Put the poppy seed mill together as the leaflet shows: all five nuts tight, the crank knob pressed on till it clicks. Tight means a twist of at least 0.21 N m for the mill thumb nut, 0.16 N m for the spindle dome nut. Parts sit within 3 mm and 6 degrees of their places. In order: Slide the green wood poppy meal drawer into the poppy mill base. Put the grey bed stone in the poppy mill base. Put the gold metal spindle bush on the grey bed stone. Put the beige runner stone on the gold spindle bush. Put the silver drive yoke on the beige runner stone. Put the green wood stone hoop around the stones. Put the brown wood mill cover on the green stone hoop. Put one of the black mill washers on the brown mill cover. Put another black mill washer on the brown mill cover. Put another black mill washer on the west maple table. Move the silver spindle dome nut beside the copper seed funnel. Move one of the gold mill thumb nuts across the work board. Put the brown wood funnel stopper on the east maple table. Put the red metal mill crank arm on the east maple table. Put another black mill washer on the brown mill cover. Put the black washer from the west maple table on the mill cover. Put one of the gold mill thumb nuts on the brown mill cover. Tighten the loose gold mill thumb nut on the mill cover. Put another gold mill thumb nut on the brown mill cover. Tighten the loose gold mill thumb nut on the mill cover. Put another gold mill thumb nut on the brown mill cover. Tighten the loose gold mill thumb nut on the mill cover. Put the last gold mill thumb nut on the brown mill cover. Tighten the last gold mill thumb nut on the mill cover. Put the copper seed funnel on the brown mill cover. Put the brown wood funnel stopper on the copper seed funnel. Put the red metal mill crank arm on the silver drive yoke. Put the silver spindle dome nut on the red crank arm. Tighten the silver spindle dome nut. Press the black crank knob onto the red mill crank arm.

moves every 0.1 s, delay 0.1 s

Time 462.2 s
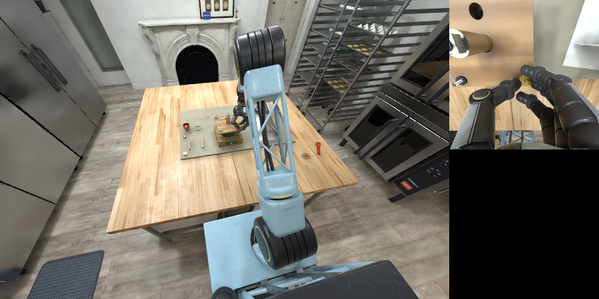C550 R527677448500600500600500508017t500482674i530501675m500523678r470494672e520537356

R500499498499510500500t500522489i500499500m500477491r500498499
Rt500522488m500475490
R501500497500501500500t500524488i500498500m500474490r500496499
hold
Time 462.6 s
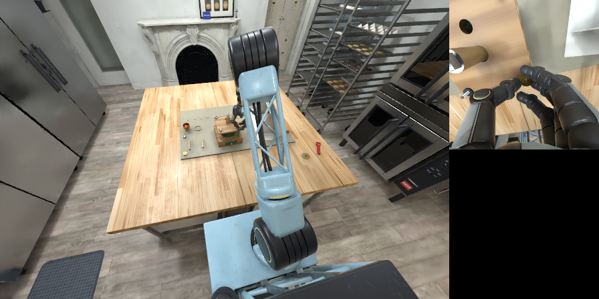C550 R527676448500600500600500491017t500483674i530500675m500523678r470494672e517538356

hold
hold
hold
hold
R501500497499506501500
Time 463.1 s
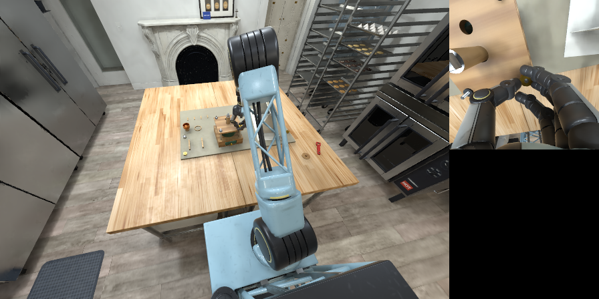C550 R527676448501600501600500491017t500483674i530500675m500523678r470491671e517538356

R500500497499512501500
R500500497499517500500i500500501m500473489
R500500497500520500500
R500500497500522500500
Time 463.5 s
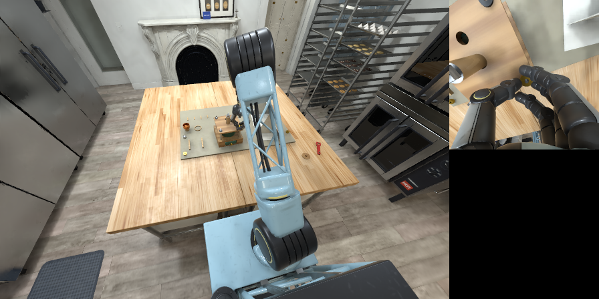C550 R526676448500600500596500472016t500484674i530498675m500523678r470491671e515539356

R499500496499522500500t500522489i500504502m500472489
R500500496499518500500
R500500496499514501500
R500500495500508501500i500507503m500471488
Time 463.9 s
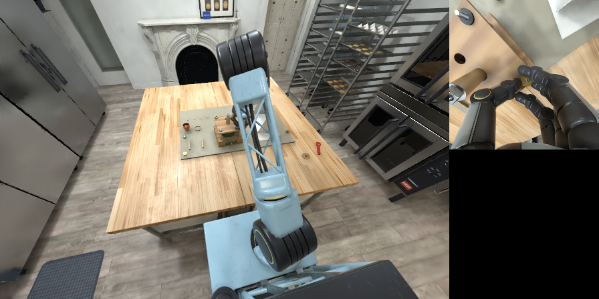C550 R526676449500600500585500447016t500484674i530496674m500523679r470491671e511540356

hold
hold
R501500495499501500500
Ri500509504
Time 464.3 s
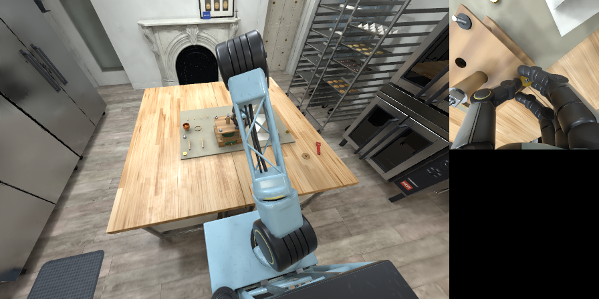C550 R526676449500600501582501443016t500484674i530496674m500523678r470491671e510540356

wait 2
Rt500511495i500505502m500485495
R500500495500500500500t500501500i500501500m500499500
Rt500499500m500501500r500501500
R500500495499499500500
R501501496499496500500t500500499i500504501r500502500
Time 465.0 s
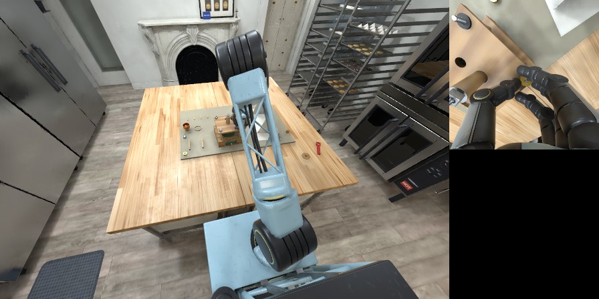C550 R526676449500600501582500443019t500482675i530494673m500524679r470491671e510540356

R501502496500493500500t500500499i500506502m500501500r500502500
R501501496500488500500t500496499i500511503m500505500r500506501
R501501496499481500500t500490500i500518504m500508499r500518504
R502501496499468500500t500484501i500529506m500510500r500524505
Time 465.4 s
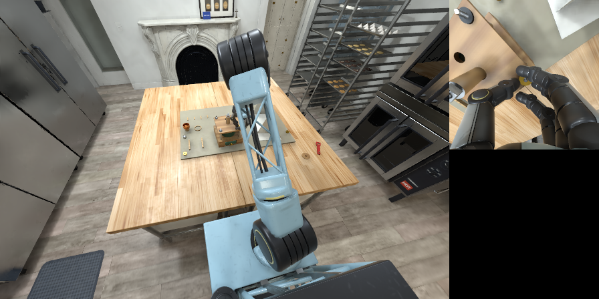C550 R526676448500600501588500452023t500480674i530494671m500526679r470494672e511539356

R504501496499457500500t500490502i500540507m500506500r500525505
R506502496499452500500t500496501i500538507m500502500r500518503
R506502497499450500500i500537504m500499500r500511502
R504500500500450501500t500502500i500505501m500498500
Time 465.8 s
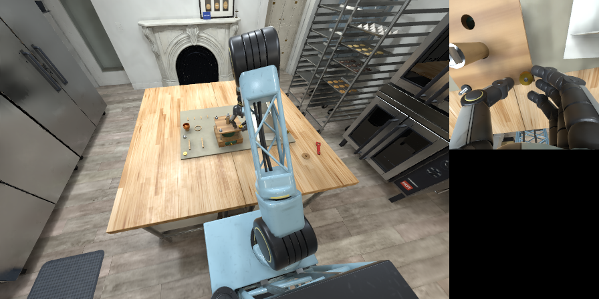C550 R527676448501600500600499505043t500468676i530528677m500534678r470521677e519538357

R504499501500451501500t500503500i500491500m500497500e529496503
R504500502500453500500i500486500m500497500
R503500502500459500500m500497500r500501500
R502500501500469500500i500496500m500497500
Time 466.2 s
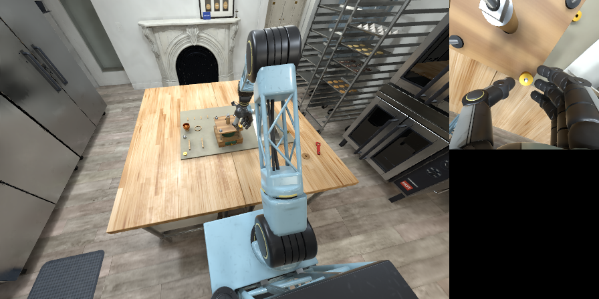C550 R529677448500600500571500570038t500470676i530531678m500531678r470526678e529536358

R501500501500483500500m500497500
hold
hold
Rm500499500
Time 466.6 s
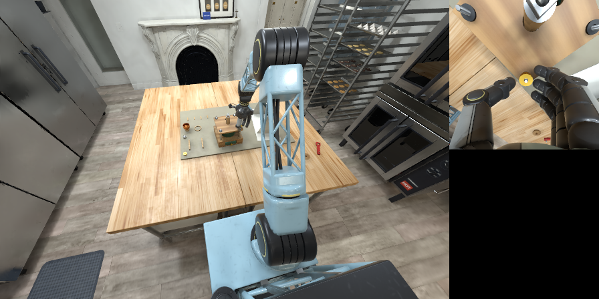C550 R529677449500600500547500588034t500471676i530527678m500528678r470527678e533537358

hold
hold
hold
R501498500t500502500i500497500m500498500r500498500
R502497501t500505500i500495500m500495500r500495500
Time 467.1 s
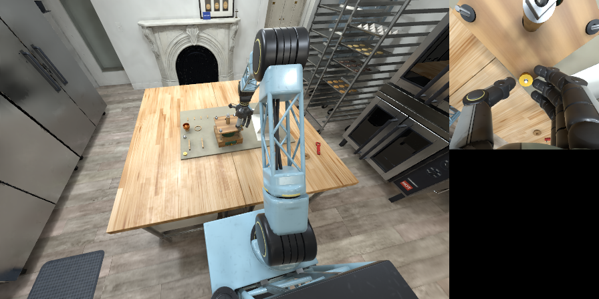C550 R529677449500600500547500588033t500471676i530527678m500527678r470527678e533537358

Ri500494500m500495500r500495500
R501500501500501500500t500504500i500494500m500495500r500495500
Rt500504500i500494500m500495500r500495500
R500500500500501500500t500504500i500494500m500495500r500495500
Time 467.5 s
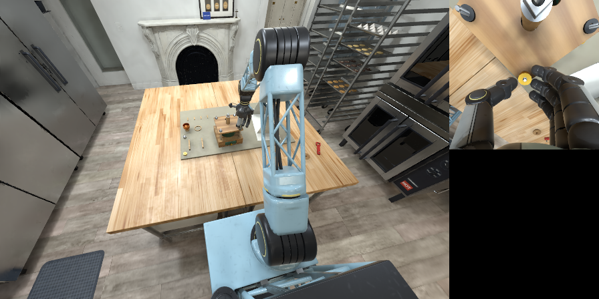C550 R530676449500600500548500588024t500475676i530521678m500522678r470522678e534536358

Rt500504500i500494500m500495500r500495500
Rt500501501i500494500m500500499r500495500
R499500500500501500500t500499500i500494500m500500499r500495500
Ri500494500r500494500
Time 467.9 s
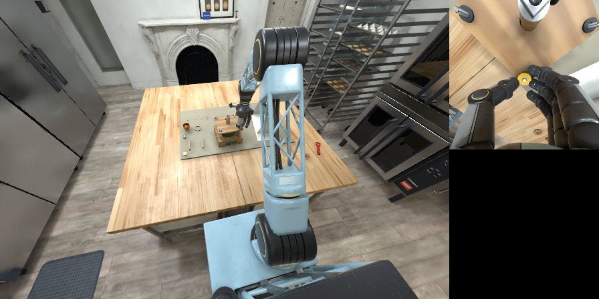C550 R530676449500600500549500587019t500478676i530514678m500520679r470516678e533536358

R500500500500502500500i500494500r500494500
R500500499500504500500r500494500
R500500499500509500500t500506498i500497498m500497499r500498499
R499500499500514500500t500515495i500493496m500492498r500495497
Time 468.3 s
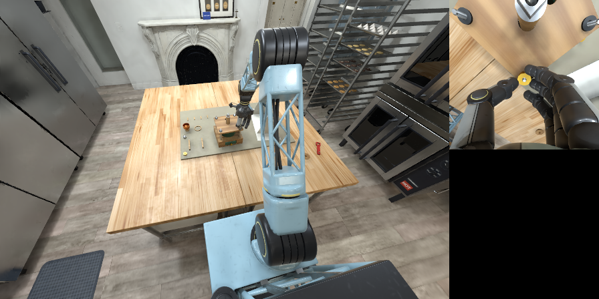C550 R530676449500600500552500585021t500477676i530509679m500521678r470509678e533537358

R499500498500516500500t500518493i500491496m500490497r500494496
R499499499500516500500t500519492i500491496m500489496r500493497
R499499500500514500500t500520491i500490495m500486495r500494497
R500499500500510500500t500522490i500489495m500484494r500495498
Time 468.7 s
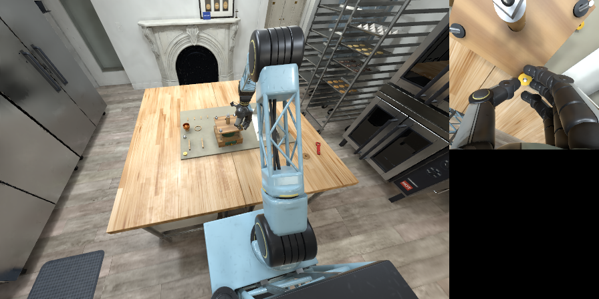C550 R529676448500600500569500572016t500481675i530506677m500521678r470503675e530536358

R500499501500506500500t500524488i500488494m500481493r500495497
Rr500497498
hold
Ri500489495
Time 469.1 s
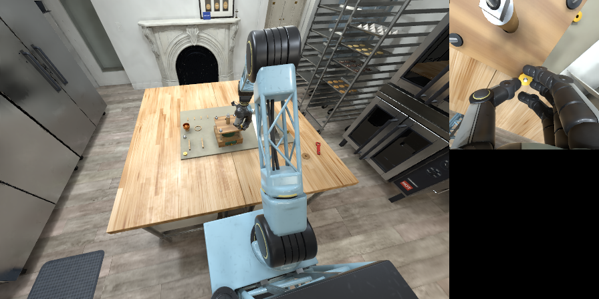C550 R529676448500600500575500566015t500483674i530506677m500521678r470497672e529537358

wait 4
R500498501500506500500
R500498501500513500500
R499499501501519501500
R499499501501522501500m500480492
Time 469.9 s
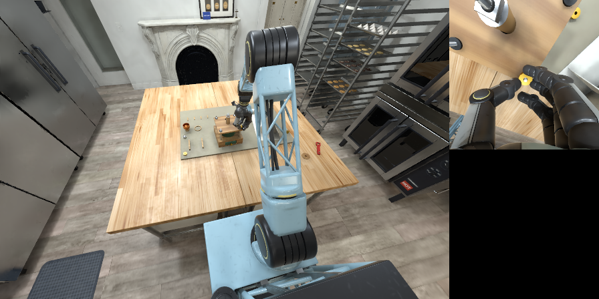C550 R529676448501600499580500560015t500483674i530506677m500521678r470497672e527537357

R500498501500520500500
R500498501500516500500
R501498501500510500500
Rt500522489i500491496
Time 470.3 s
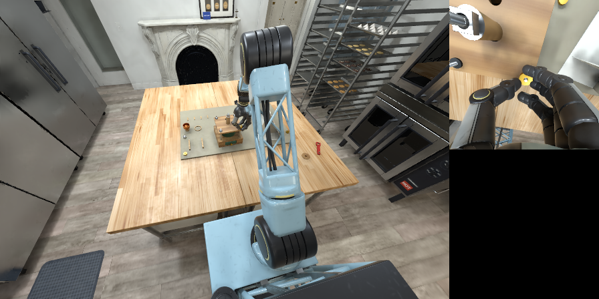C550 R528676448500600500593500537016t500483674i530505677m500522678r470497672e524537357

Ri500499500m500479491
R502499502
Ri500501500m500478491
hold
hold
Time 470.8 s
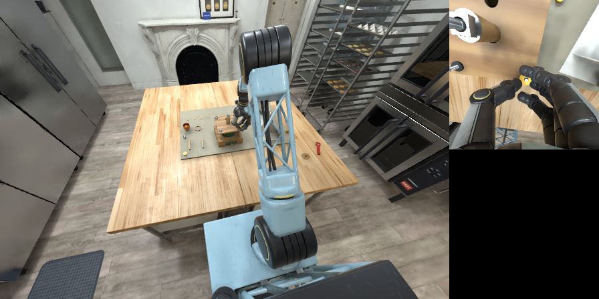C550 R528676447500600500594500534015t500483674i530499674m500522678r470497672e524537357

hold
Rt500511495m500489496
Rt500501500i500500501m500499500
Rt500499500i500501500m500501500r500501500
hold
Rt500500499i500503500m500501500r500502500
Rt500500499i500504501r500502500
Rt500497499i500509502m500505500r500506501
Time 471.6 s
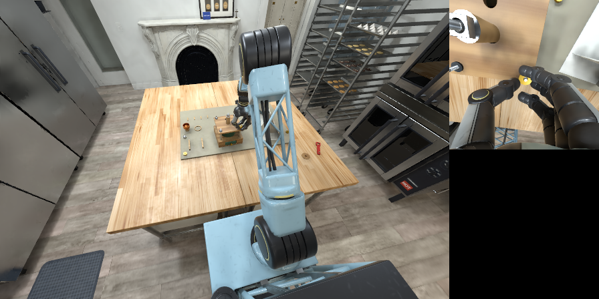C550 R528676448500600500594500533020t500480675i530499673m500523678r470498671e524537357

Rt500491500i500517503m500509499r500518504
Rt500485500i500528504m500511499r500525505
Rt500486502i500539505m500508500r500523505
Rt500493501i500537504m500504500r500516503
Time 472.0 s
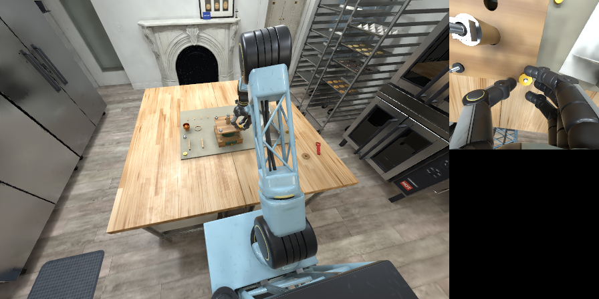C550 R528676448500600500594500533039t500470675i530516675m500532678r470518676e524537357

Rt500499501i500512502m500500501
Rt500502500i500497500m500498500
Ri500491500r500502500
Ri500494500m500497500
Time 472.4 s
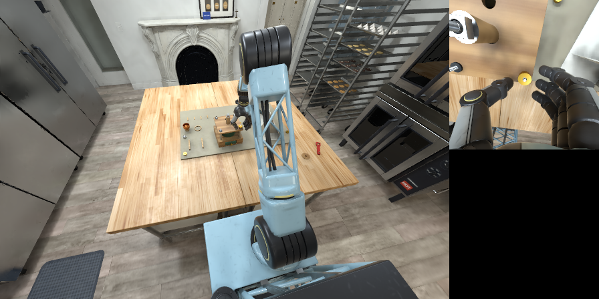C550 R528676448500600500594500533044t500466676i530535678m500533678r470529678e524537357

hold
hold
R500489502500498500500
R501478506500495500500
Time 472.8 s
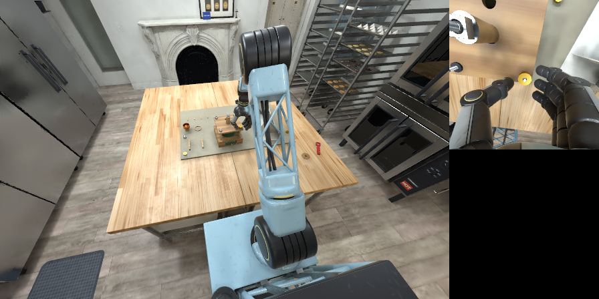C550 R528676448500600500594500533041t500467676i530531678m500531678r470530678e524537357

R502474519501484500500
R503480534501472501500
R505492545501465501500
R505503549501462501500
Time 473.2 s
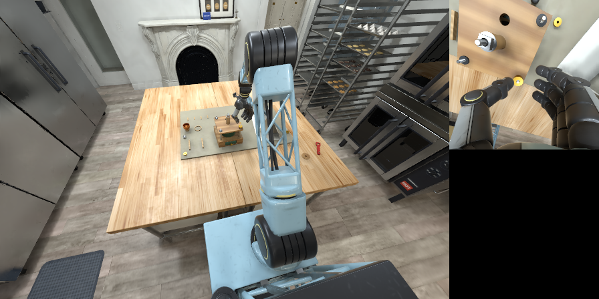C550 R529666458499600501581500559041t500467676i530531678m500531678r470530678e527537358

R504507549501460501500
R504508550501460501500
R505508550501460502500
R505508549501461502500
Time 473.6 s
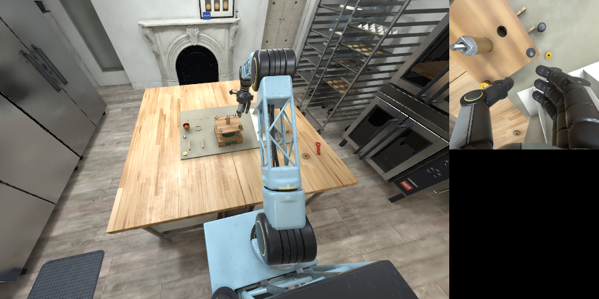C550 R531669479498600500534500594041t500467676i530531678m500531678r470530678e536552372

R505509543501466502500
R503512536501470502500
R503517531501474501500
R502532524501481501500
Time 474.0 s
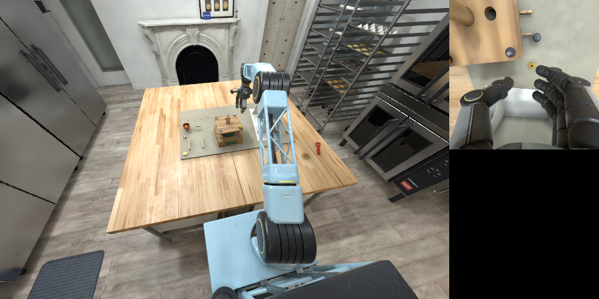C550 R532673497495600498485501599041t500467676i530531678m500531678r470530678e542573385

R501548516501488501500
R500556508501494500500
R500552502
R499540500
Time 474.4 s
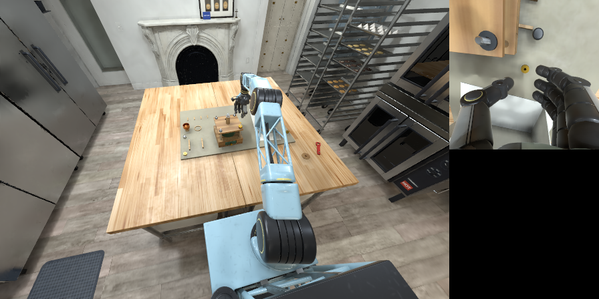C550 R533692503495600498469501595041t500467676i530531678m500531678r470530678e543593392

R500527500
R500514500
hold
hold
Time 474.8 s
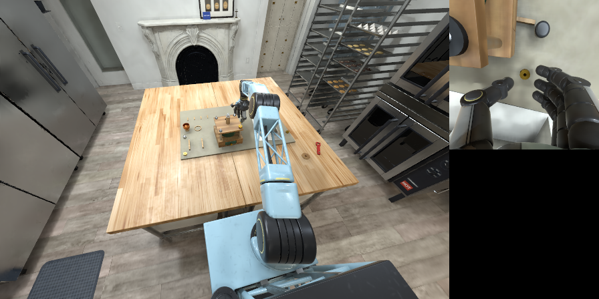C550 R533702503495600498470500595041t500467676i530531678m500531678r470530678e543599394

R500499499
hold
hold
hold
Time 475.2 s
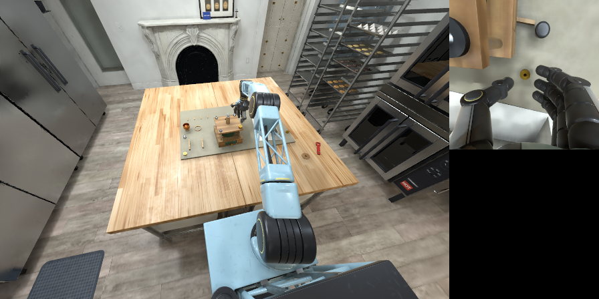C550 R533702503495600499470500595041t500467676i530531678m500531678r470530678e543599394

R499509500
R498519501
R498525501
R499524501
